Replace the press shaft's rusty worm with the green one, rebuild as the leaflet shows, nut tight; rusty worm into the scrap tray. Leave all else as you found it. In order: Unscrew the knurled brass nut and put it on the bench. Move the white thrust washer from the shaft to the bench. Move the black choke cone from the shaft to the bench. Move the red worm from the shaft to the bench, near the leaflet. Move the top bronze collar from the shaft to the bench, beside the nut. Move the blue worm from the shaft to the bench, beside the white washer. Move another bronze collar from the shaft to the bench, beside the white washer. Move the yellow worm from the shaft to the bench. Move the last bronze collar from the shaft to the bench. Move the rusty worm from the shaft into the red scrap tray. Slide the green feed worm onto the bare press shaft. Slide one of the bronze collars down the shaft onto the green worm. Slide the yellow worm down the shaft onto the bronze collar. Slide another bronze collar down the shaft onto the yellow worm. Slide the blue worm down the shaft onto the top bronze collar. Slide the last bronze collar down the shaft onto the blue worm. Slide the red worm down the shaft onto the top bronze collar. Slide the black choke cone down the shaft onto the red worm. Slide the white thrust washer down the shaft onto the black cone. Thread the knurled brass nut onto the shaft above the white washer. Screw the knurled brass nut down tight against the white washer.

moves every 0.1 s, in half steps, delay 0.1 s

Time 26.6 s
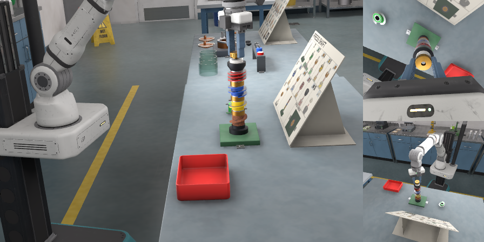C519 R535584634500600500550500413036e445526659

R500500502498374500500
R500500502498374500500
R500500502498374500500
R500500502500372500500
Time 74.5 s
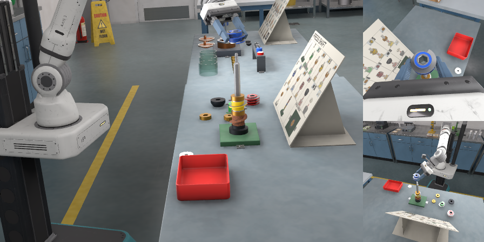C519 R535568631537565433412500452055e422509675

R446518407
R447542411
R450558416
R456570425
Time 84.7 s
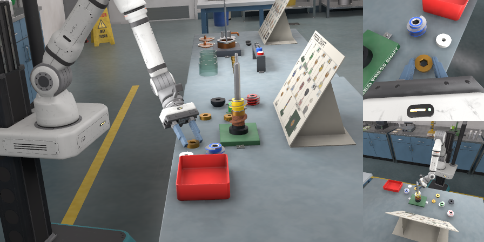C519 R500646618537564433412500452041e442522665

hold
hold
hold
hold
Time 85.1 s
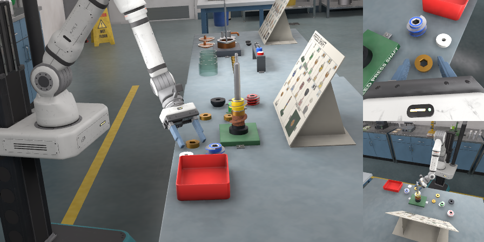C519 R500646618537564433412500452070e442522665

hold
R500496500
R501472504500502500500
R502442510500506500500
R507428535500516500500
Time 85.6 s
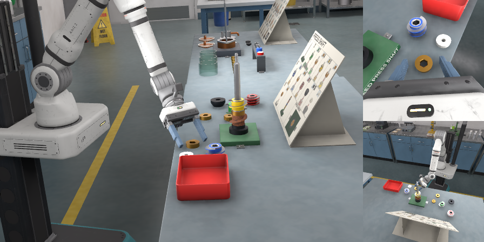C519 R500644618537564433412500452074e440521665

R515436560500528500500
R527450580500538500500
R536460584500540500500
R554464581500538500500
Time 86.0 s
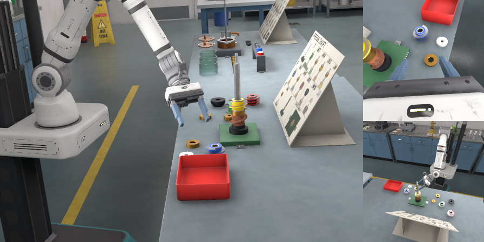C519 R503631629525564427405501468074e435516674

R568464574500536500500
R584464562500532502500
R594464550500528502500
R601466534500524500500
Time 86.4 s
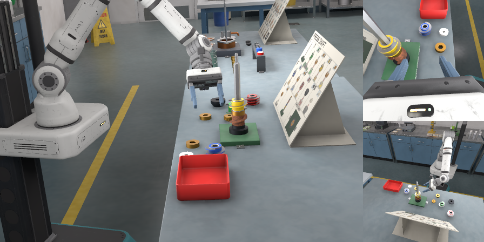C519 R516623644505564424400500493074e444522683

R599470516500522498500
R574488472500516498500
R540510426500510500500
R509520408
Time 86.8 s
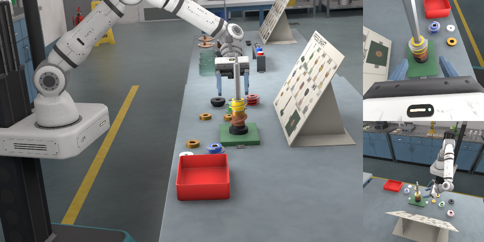C519 R534618648493565424400500509074e457535684

R495520419
R494512452
hold
hold
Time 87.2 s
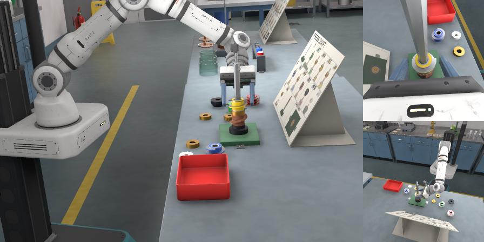C519 R535622632491565424401500511074e459537677

hold
R500500500500500498460
R500500500
hold
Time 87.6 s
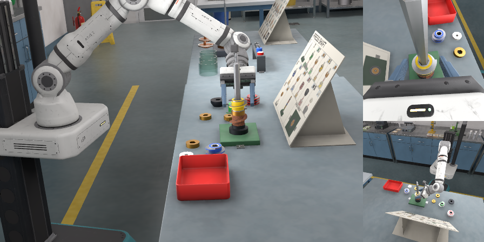C519 R535622632492565424401500511074e459537677

hold
hold
R500500500500500500500
R500496500
R500470500
